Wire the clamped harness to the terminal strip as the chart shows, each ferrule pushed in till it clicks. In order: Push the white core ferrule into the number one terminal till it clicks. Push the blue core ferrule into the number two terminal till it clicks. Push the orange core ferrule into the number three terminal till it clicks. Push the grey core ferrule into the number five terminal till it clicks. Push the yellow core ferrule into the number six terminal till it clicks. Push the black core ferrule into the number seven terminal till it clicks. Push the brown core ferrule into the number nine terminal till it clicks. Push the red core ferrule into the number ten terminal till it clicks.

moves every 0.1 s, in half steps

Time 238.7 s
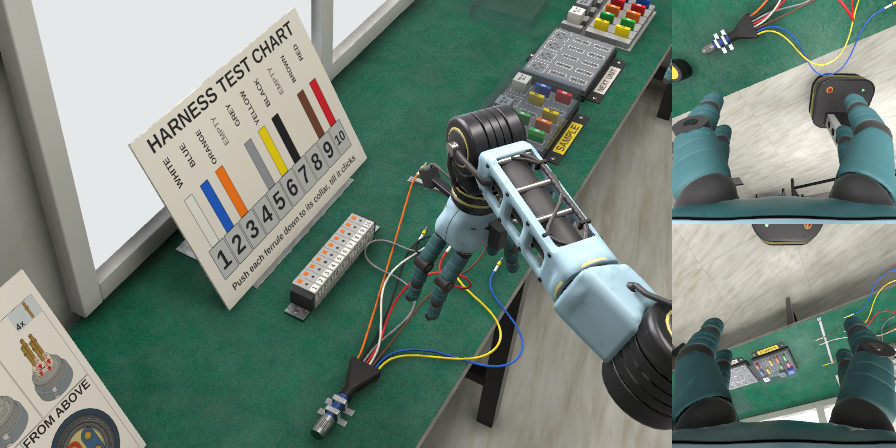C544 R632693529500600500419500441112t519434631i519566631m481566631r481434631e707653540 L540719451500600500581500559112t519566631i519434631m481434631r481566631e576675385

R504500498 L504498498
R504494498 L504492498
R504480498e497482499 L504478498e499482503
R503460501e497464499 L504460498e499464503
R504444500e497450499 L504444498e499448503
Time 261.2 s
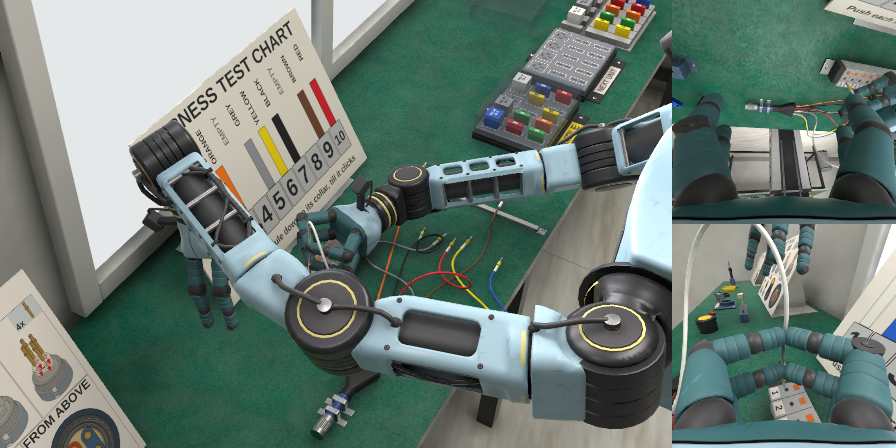C544 R489754491425501433433500575000t519495609i519507610m481505608r481494609e605735527 L469737465534594496534492594112t519566631i519434631m481434631r481566631e501692410

Rt500506496i500491493m500495496r500506495
Ri500490493m500494496r500507495
Rt500506495i500490492m500493495r500507494
Rt500507495i500489492r500508494
Ri500489491m500492494r500509493
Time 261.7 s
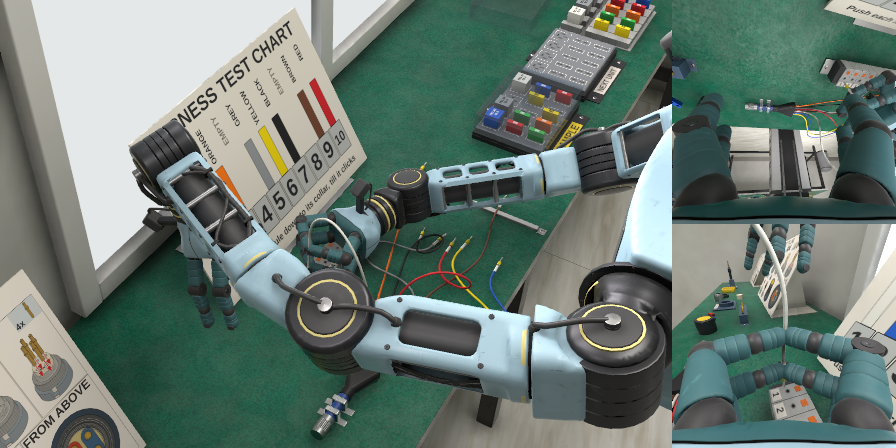C544 R489755491425500434434500575000t519495609i519506610m481505608r481494609e605736526 L469737465534594496534492594112t519566631i519434631m481434631r481566631e501692410

Rt500507494i500488490
Rt500508494m500491493r500510492
Ri500487490
Rt500508493i500487489m500490492r500511491
R500502503t500509493i500486488r500511490
R497506506m500489491r500512490
R497508506t500509492i500485487r500512489
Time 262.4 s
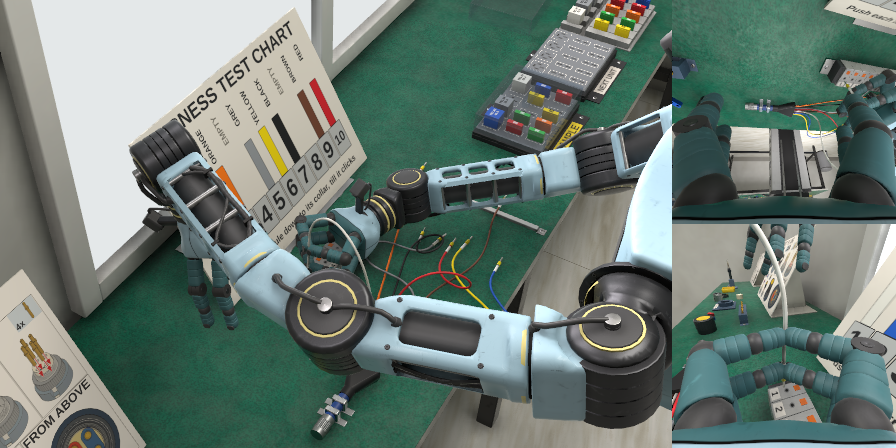C544 R489755491425500434434500575000t519495609i519506610m481505608r481494609e605736526 L469737465534594496534492594112t519566631i519434631m481434631r481566631e501692410

R497508503m500488490r500513489
R500510500t500510492i500484486r500513488
R501510499m500487489
Rt500510491i500484485m500487488r500514487
R501504499t500511490i500483484r500515486
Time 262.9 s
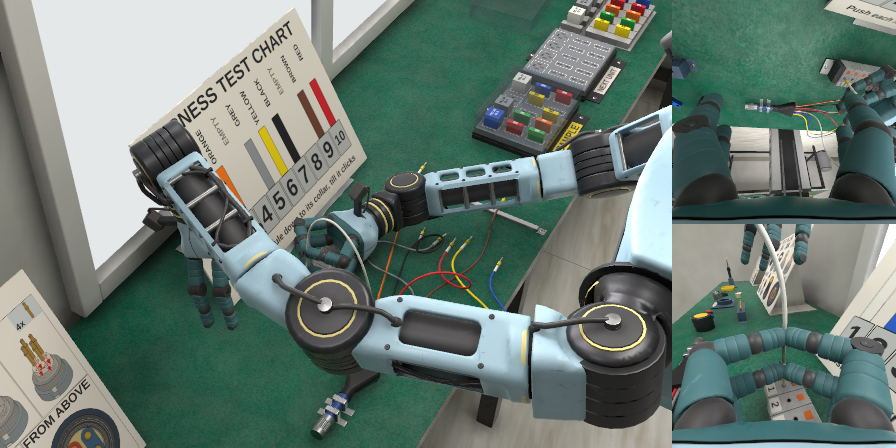C544 R488757492425500434434500575000t519495609i519506609m481505608r481494609e604736524 L469737465534594496534492594112t519566631i519434631m481434631r481566631e501692410

Rm500486487
Ri500483483r500515485
Rt500512490i500482483m500485486r500516485
Rt500512489i500482482r500516484
Ri500481482m500484485r500517483
Ri500481481
R504504499t500513488i500481480m500483484r500518482
R504512499m500483483
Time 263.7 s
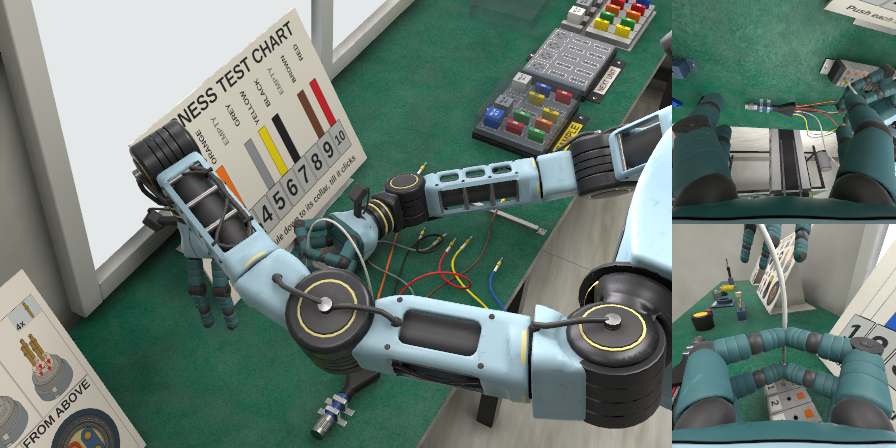C544 R489758492425500434434500575000t519496609i519505609m481505608r481494609e603736524 L469737465534594496534492594112t519566631i519434631m481434631r481566631e501692410

R504518499i500480479r500518481
R503522497t500514487m500482482r500519480
R504522499i500479478
Rt500514486i500479477m500481481r500519479
Rm500481480r500520478
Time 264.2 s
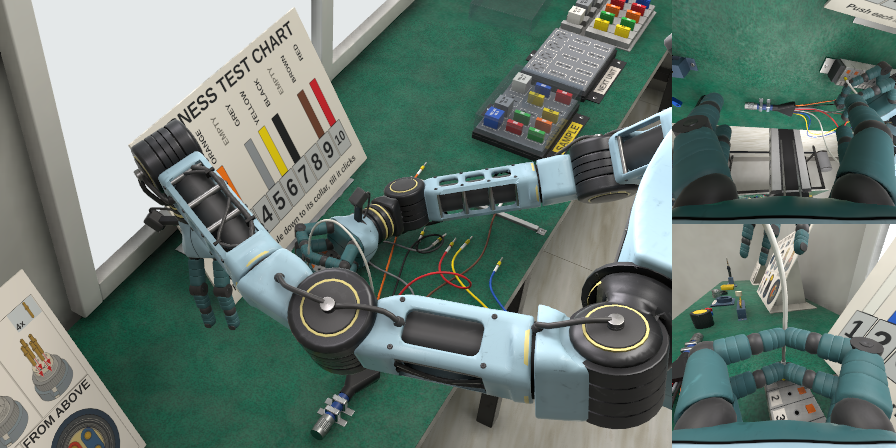C544 R489760492425499434434500575000t519496608i519505609m481505608r481495609e602737523 L469737465534594496534492594112t519566631i519434631m481434631r481566631e501691410

Ri500479476m500481479
Rt500515486r500520477
Rt500515485i500478475m500480478r500521476
R504512499i500478474m500480477
R504504499
R504498499
R504496499
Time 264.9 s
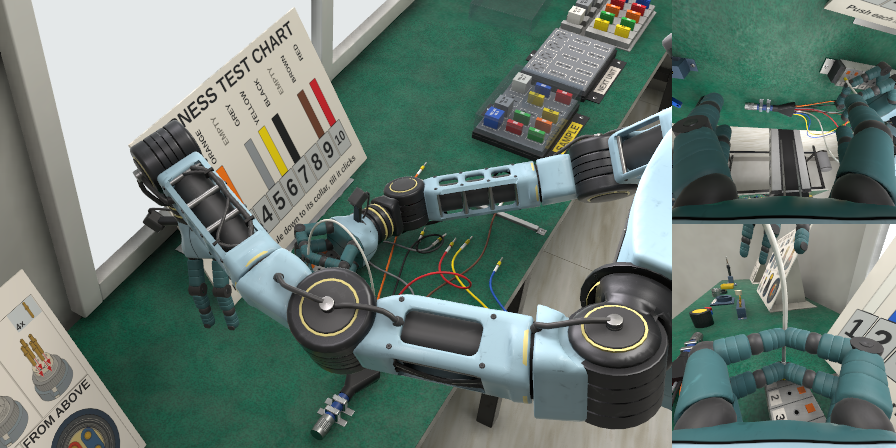C544 R489760492425500434434500575000t519496608i519505609m481505608r481495609e603737523 L469737465534594496534492594112t519566631i519434631m481434631r481566631e501692410

hold
hold
hold
hold
R504498499t500512488i500481479m500483481r500518480
Rt500499496i500496492m500497493r500504492
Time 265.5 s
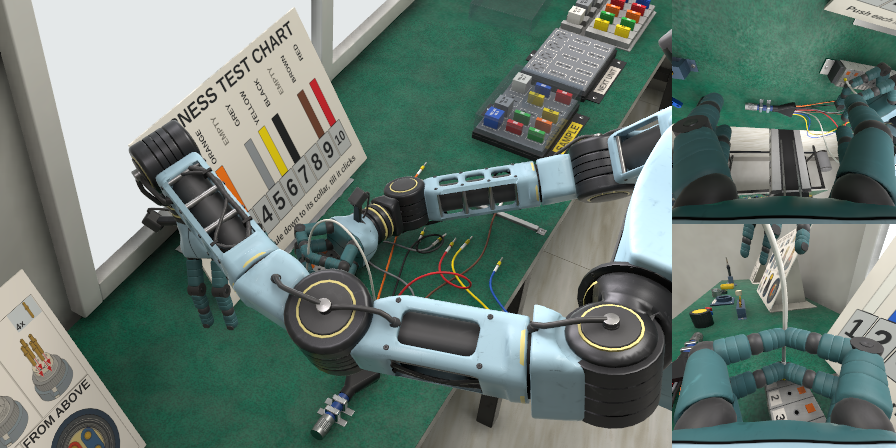C544 R489760492425500434434500575000t519496608i519505609m481505608r481495609e603737523 L469737465534594496534492594112t519566631i519434631m481434631r481566631e501692410

Rt500485501i500514500m500514501r500486500
Rt500481502i500520501m500520502r500480501
R507500501t500480503i500521502m500520504r500479503
R507500501t500490501i500511501m500511502r500489502
R516500501t500497500
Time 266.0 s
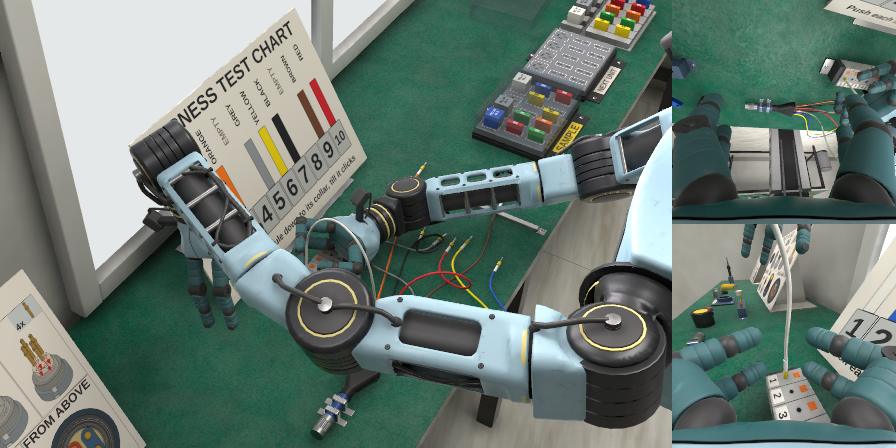C544 R489760492425500434434500575035t519475610i519525609m481525610r481475610e604737523 L469737465534594496534492594112t519566631i519434631m481434631r481566631e501692410

R525498500m500501500
R544496502
R564496504501500499500
R581494510507498496500e576492543
R593490515511496492500e585476560
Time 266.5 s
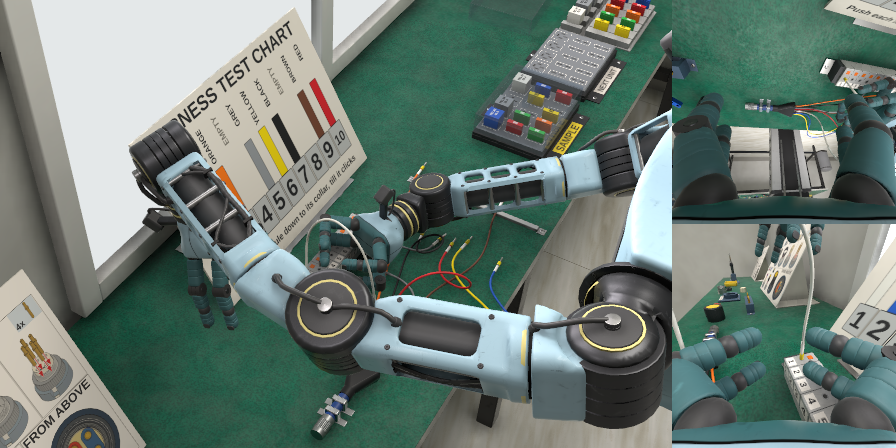C544 R500759493425503434434500575034t519475610i519525609m481525610r481475610e614738527 L469737465534594496534492594112t519566631i519434631m481434631r481566631e501692410

R603486522520492483500
R610482526528488477500
R612478530534486472500
R613478532537486469500
R612482533537486469500
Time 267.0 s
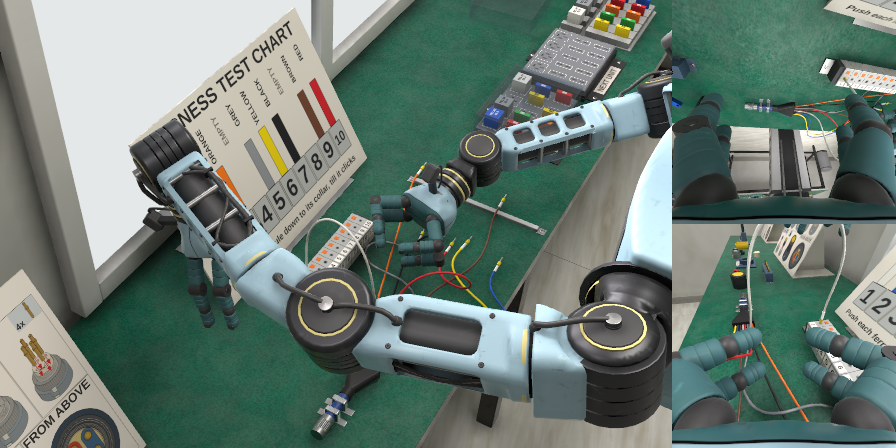C544 R522756499432529433429496570034t519475610i519525609m481525610r481475610e631723545 L469737465534594496534492594112t519566631i519434631m481434631r481566631e501692410

R609488533537486469500
R602496532538484468500
R596504529538484468500
R592512527538486468500
R589518527538486468500
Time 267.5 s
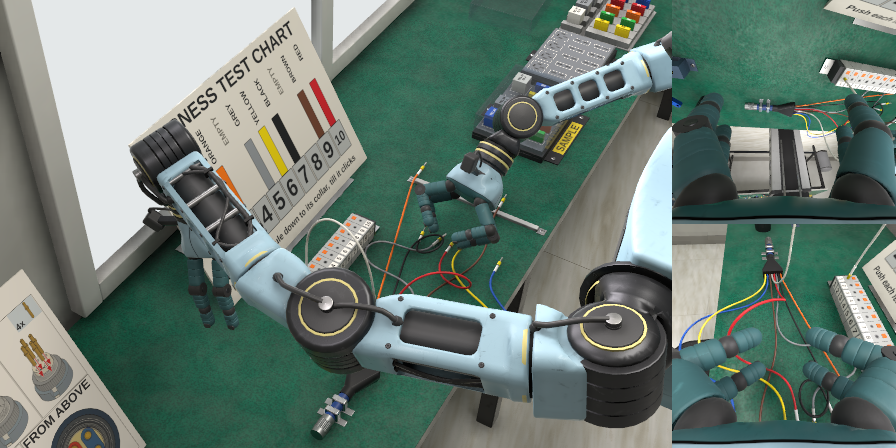C544 R540757504446556438422495563034t519475610i519525609m481525610r481475610e642704554 L469737465534594496534492594112t519566631i519434631m481434631r481566631e501692410

R583524527540486466500
R581528527540486466500
R579532526540486466500
R578532527541486468500
R579532526541486468500
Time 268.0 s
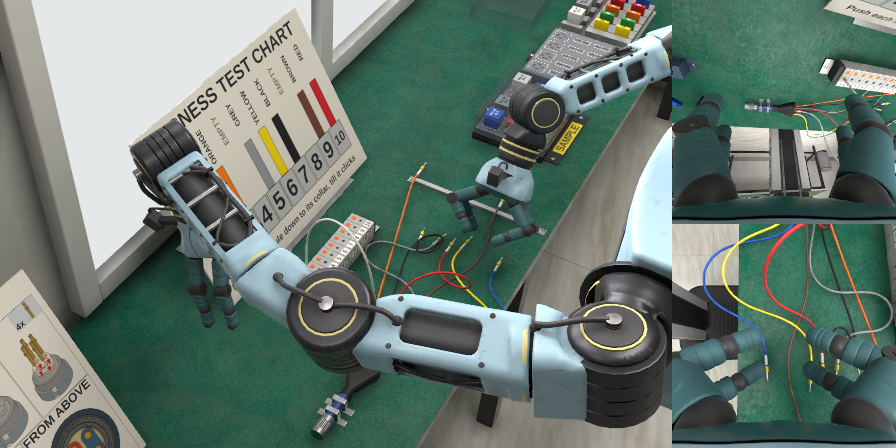C544 R557763510466581452416497554034t519475610i519525609m481525610r481475610e647697554 L469737465534594496534492594112t519566631i519434631m481434631r481566631e501692410

R575532524537486469500
R554522520528490477500
hold
hold
hold
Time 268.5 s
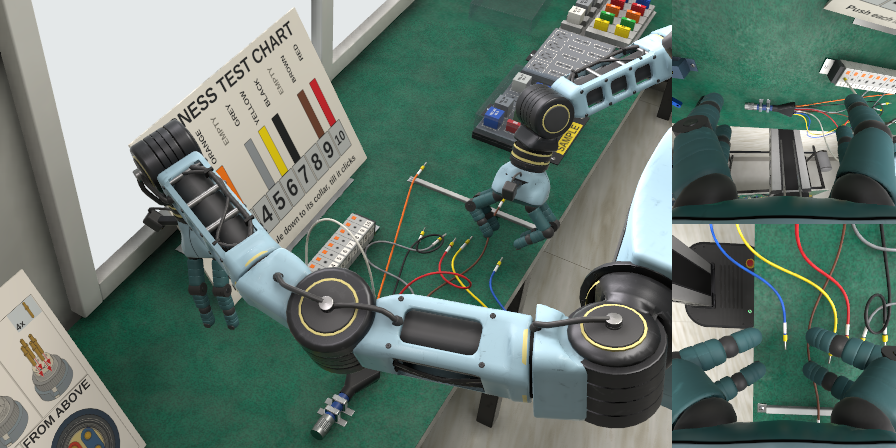C544 R567767514481592466412500548034t519475610i519525609m481525610r481475610e648695554 L469737465534594496534492594112t519566631i519434631m481434631r481566631e501692410

hold
R501500499
R501506493507498496500t500511499i500489499m500489499r500511499
R496518484518492490500
R493528476528486486500i500489499m500489499r500508499
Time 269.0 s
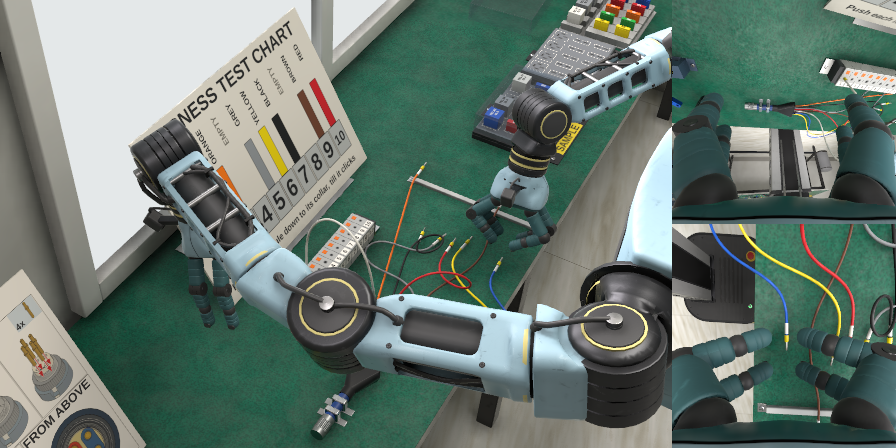C544 R567769513485594470411500546017t519484609i519517609m481517609r481483609e646697555 L469737465534594496534492594112t519566631i519434631m481434631r481566631e501692410

R490532473535482485500t500505500i500495500m500495500r500505500e419550501
R489534472540480483500t500502499i500498498m500498498r500503498
R487536473540480483500t500506497i500492495m500492495r500510494
R489536474534484486500t500502499i500497498m500496498r500503498
R489536477524490490500t500504498i500493497m500493497r500506497
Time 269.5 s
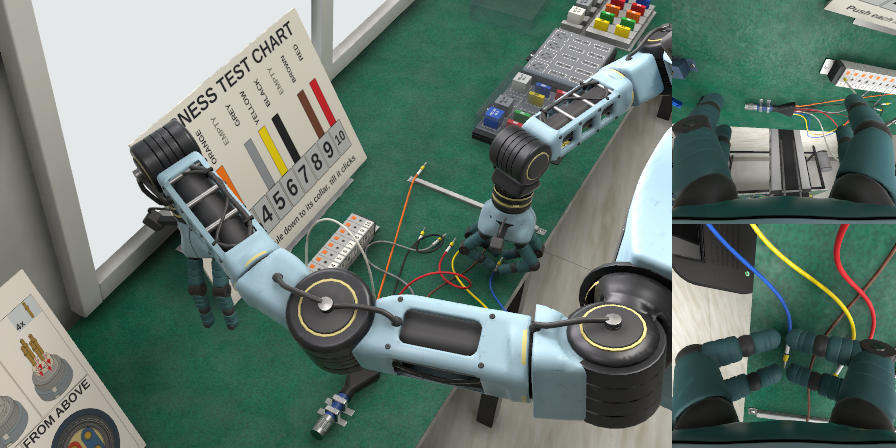C544 R565777508498600493406501534004t519490607i519509606m481509606r481490606e630707554 L469737465534594496534492594112t519566631i519434631m481434631r481566631e501692410

R493534482t500498502i500503503m500503503r500497503
R496532484
R497526489503498500500
hold
Ri500501501r500499501
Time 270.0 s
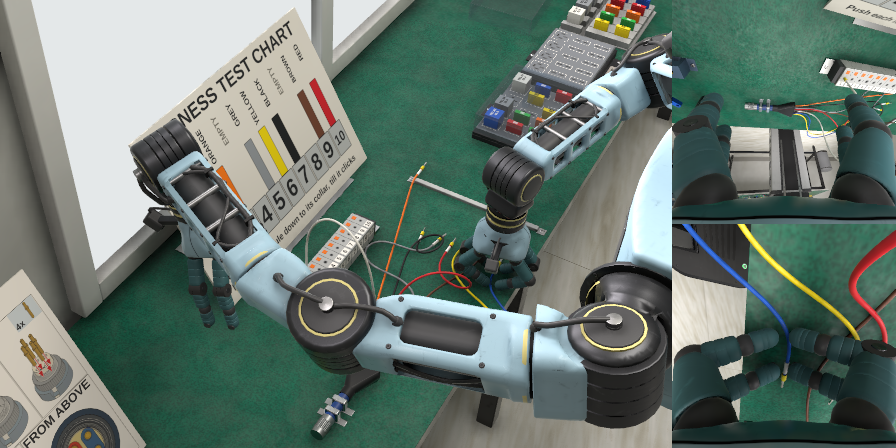C544 R564782506500600498405501533007t519488608i519512608m481511607r481488608e625712552 L469737465534594496534492594112t519566631i519434631m481434631r481566631e501692410

Rt500499501m500502502
Rr500498502
hold
Rt500504501i500496501m500497502r500503502
hold
Rt500504501i500496501m500496502r500504502
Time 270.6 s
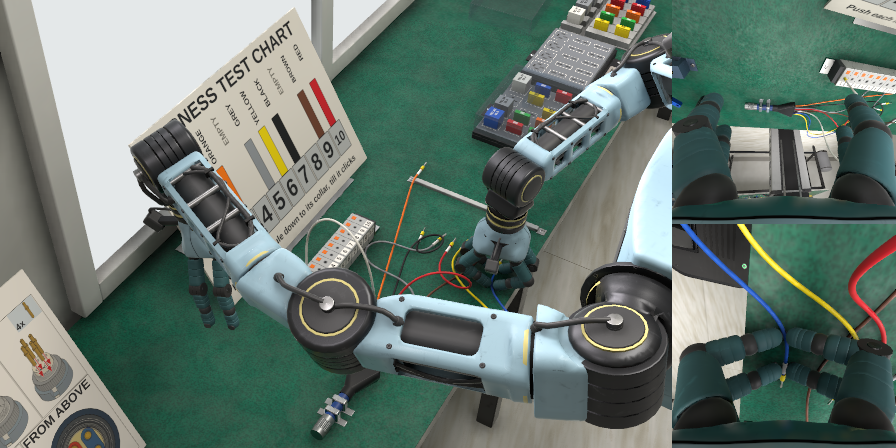C544 R564782506500600498405500532001t519492609i519509609m481509608r481491608e625712552 L469737465534594496534492594112t519566631i519434631m481434631r481566631e501692410

Rt500505500i500495500m500496501r500504501
Rt500505500i500495500m500496501r500504501
Rt500505500i500495500m500501501r500499501
Rt500503498i500495497m500496498r500504498
Rt500503497
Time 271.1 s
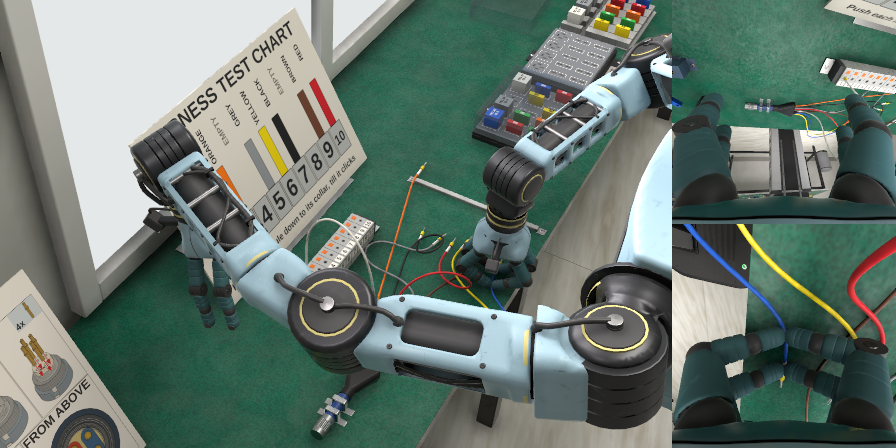C544 R564782506499600498405500532000t519494609i519508609m481506608r481493608e625712552 L469737465534594496534492594112t519566631i519434631m481434631r481566631e501692410

hold
Ri500495497
hold
R503504500
R501496499499500501500
R497470494490504507500
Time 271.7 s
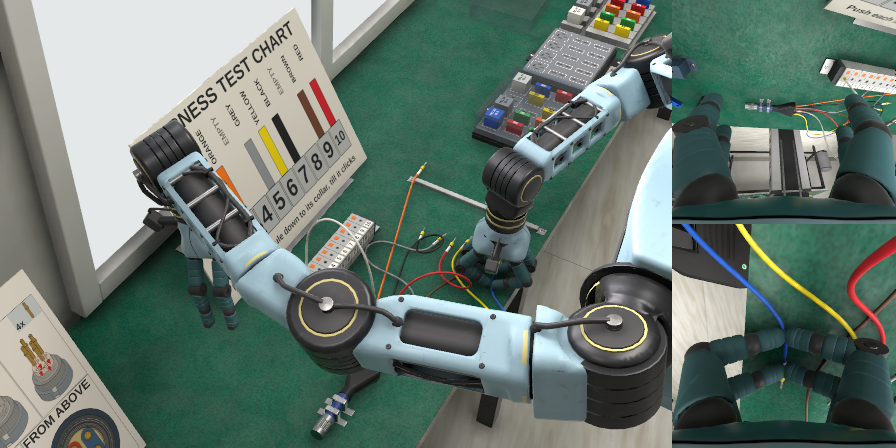C544 R564782506500600498405500532000t519493609i519508609m481505608r481494608e625712552 L469737465534594496534492594112t519566631i519434631m481434631r481566631e501692410

R492440491482506513500
R489416489474508517500i500494497m500497498r500504498
R487410487473508518500t500504497i500493496m500496497r500504497
R490432490477506514500r500505497
Rt500505497i500493495m500495496r500505496
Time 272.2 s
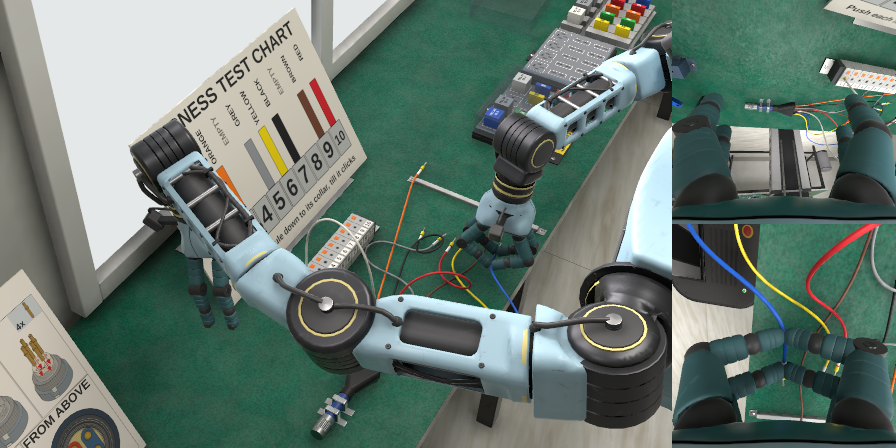C544 R562768504489598483407496537000t519493609i519507609m481505608r481494608e631706554 L469737465534594496534492594112t519566631i519434631m481434631r481566631e501692410

Ri500492495m500494496
R500494497t500506496i500492494m500494495r500506495
R501496499i500491494m500493495
Rt500506495i500490493m500493494r500507494
Rt500507495i500490492m500492494r500508494
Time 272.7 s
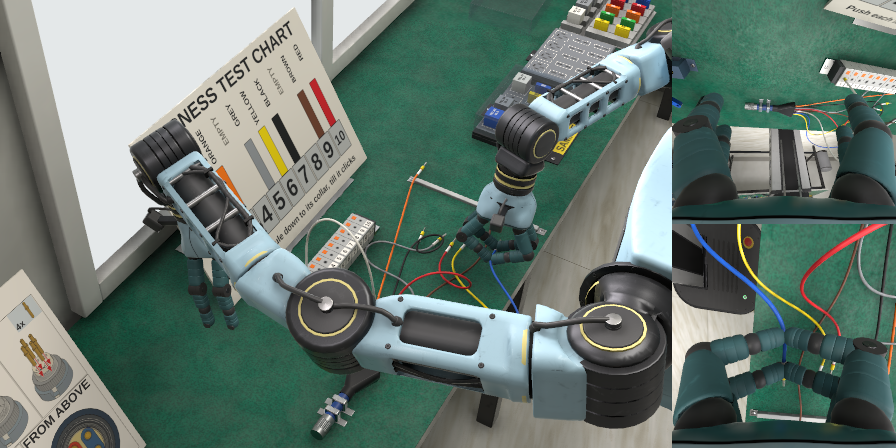C544 R561766503488597480407496538000t519494609i519507609m481505608r481494608e632705555 L469737465534594496534492594112t519566631i519434631m481434631r481566631e501692410

Ri500489492
R484490499491504506500t500507494i500489491m500491493r500509493
R463476497480508514500t500508494i500488491m500490492
R445466496469510523500i500488490r500510492
R436460496463512525500m500489491
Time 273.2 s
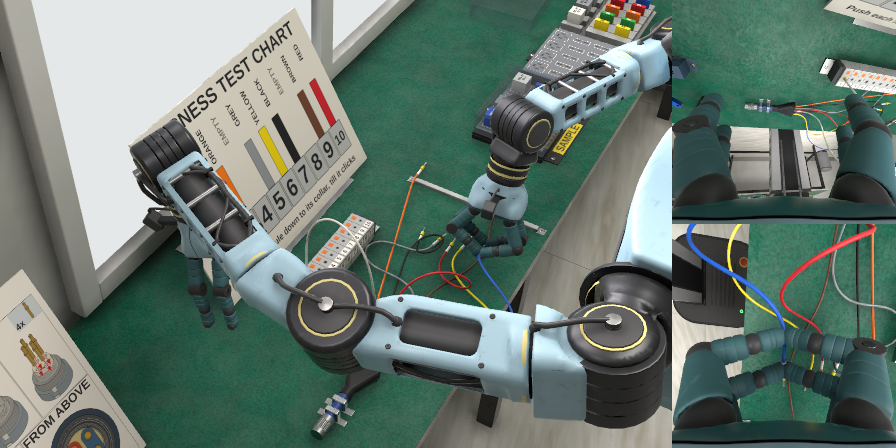C544 R555762503480593470409494542000t519494609i519507609m481505608r481495608e633704555 L469737465534594496534492594112t519566631i519434631m481434631r481566631e501692410

R432456494460514528500t500509493i500487489r500511491
R431456495460514528500m500488490r500511490
R431458495459514530500i500486488r500512489
R431460498459514530500t500509492m500488489
R428464498459514530500t500510492i500485487m500487488r500513489e494510497
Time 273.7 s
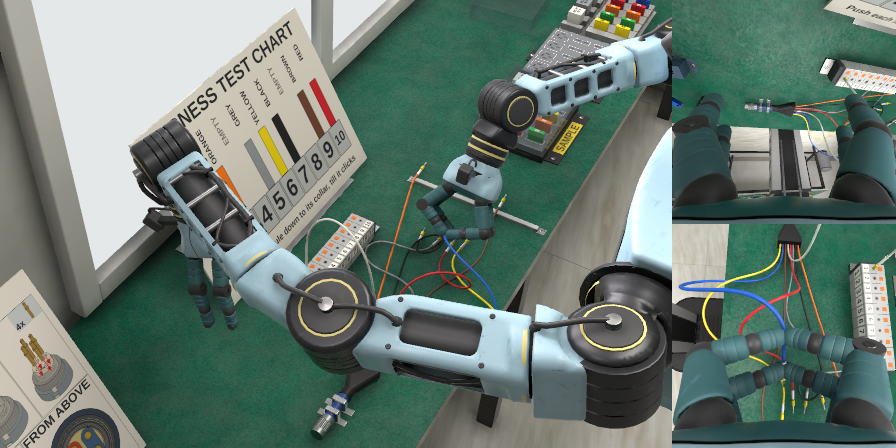C544 R541754501460576449415491552000t519494609i519507609m481505608r481495608e635705555 L469737465534594496534492594112t519566631i519434631m481434631r481566631e501692410

R425468498459514530500
R422474498459514530500t500510491i500484486m500486487r500514487
R419482498459514530500t500511491
R417490498460516528500i500483485m500485486r500515486
R414498498460516528500t500511490i500483484
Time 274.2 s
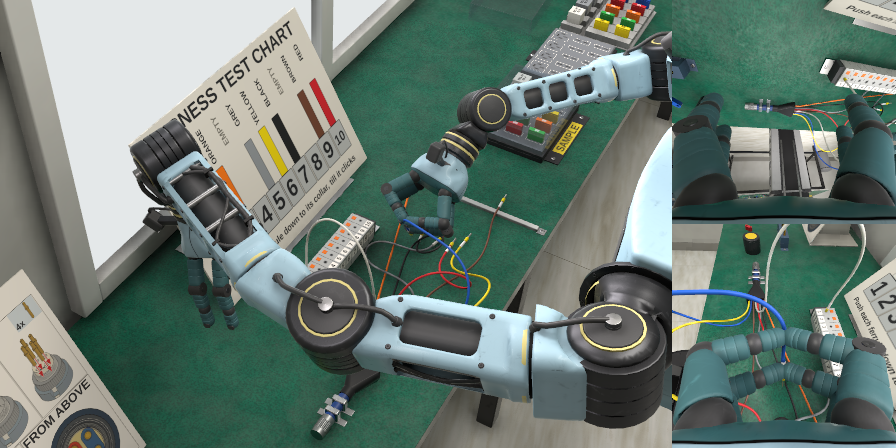C544 R524749501443551435422491562000t519495609i519506609m481505608r481494608e631711552 L469737465534594496534492594112t519566631i519434631m481434631r481566631e501692410

R411504498460516528500m500484485r500516485
R408510498459514530500t500512489i500482483m500484484r500516484
R408514498459516530500r500517484
R407516497460516528500i500481482m500483483r500517483
R410520491462516527500t500511491i500483485m500485486r500515486
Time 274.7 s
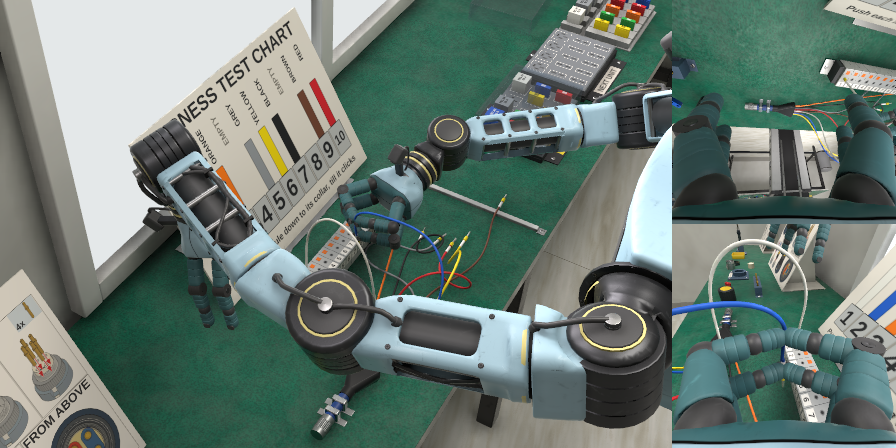C544 R507750501431522431429495570000t519495608i519506609m481504608r481494608e621727542 L469737465534594496534492594112t519566631i519434631m481434631r481566631e501692410

R415524483467514524500t500509493i500486488m500488489r500513489
R427526474473512518500t500507494i500488490m500490491r500511491
R439526467480508514500t500506496i500491493m500493494r500508494
R461520469489506508500t500504498i500494496m500496497r500505497
R479512479t500503499i500496497m500498498r500503498
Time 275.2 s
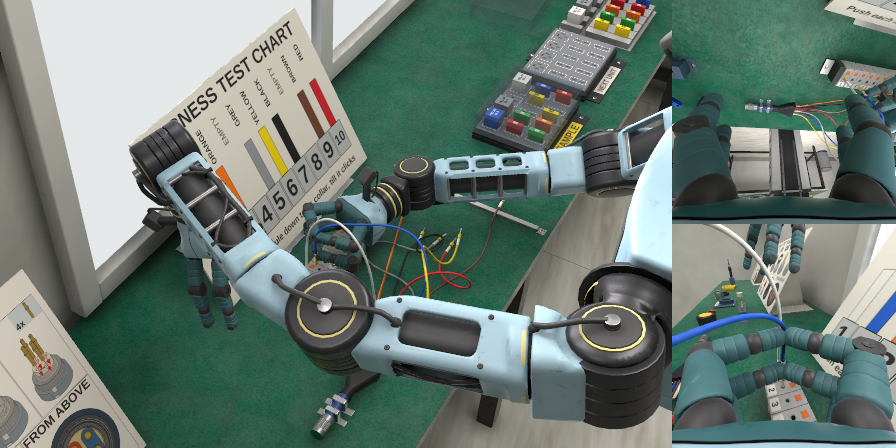C544 R491754496425500434434500575000t519494609i519507610m481505608r481494609e608737526 L469737465534594496534492594112t519566631i519434631m481434631r481566631e501692410

Rt500503498i500495497
Ri500494496m500496497r500504497
Rt500504497
Ri500493495m500495496r500505496
Rt500505497m500494496
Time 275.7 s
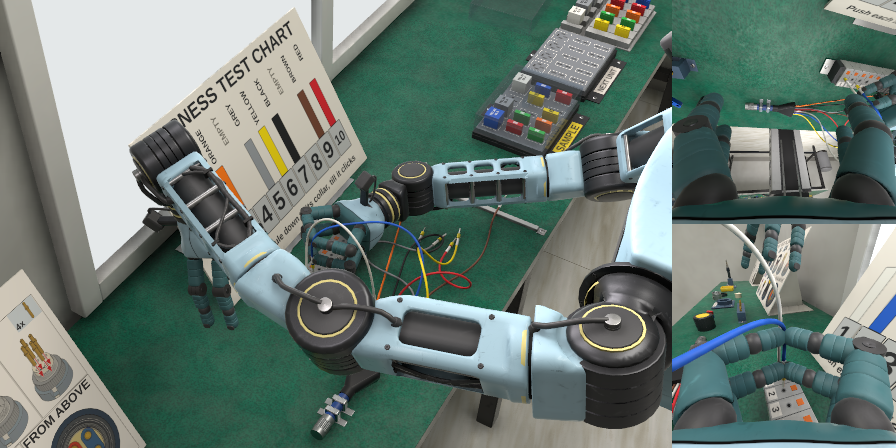C544 R491755496425500434434500575000t519494609i519507610m481505609r481494609e607738524 L469737465534594496534492594112t519566631i519434631m481434631r481566631e501692410

Rt500505496i500492494m500494495r500506495
Ri500491493m500493495r500507495
Rt500506496
Rt500506495i500490492m500492494r500508494
R501500499m500492493
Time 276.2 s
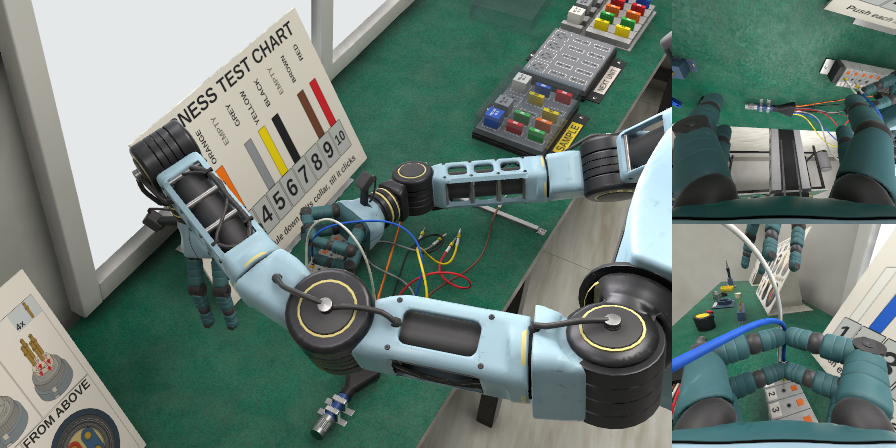C544 R491755496425500434434500575000t519495609i519507609m481505609r481495609e607738525 L469737465534594496534492594112t519566631i519434631m481434631r481566631e501692410

R501506499499500501500t500507495i500489492m500491493r500509493
R500510497i500488491m500491492
R500512497500500503500t500507495m500490492r500510492
R501510499t500508494i500488490m500490491r500510491
R503512500i500487490m500489491r500511491
